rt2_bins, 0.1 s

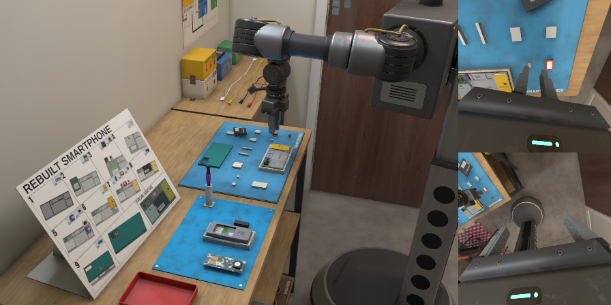R 376 -204 1235, 0 0 -100, 0 -100 0, 110. L 462 112 873, 0 0 -100, -3 -100 0, 23. Camera -197 1481 1644, 45 -74 -50, -85 -53 0

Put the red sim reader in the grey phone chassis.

0 128 128 128 128 128 128 0 131 121 126 126 128 143 201
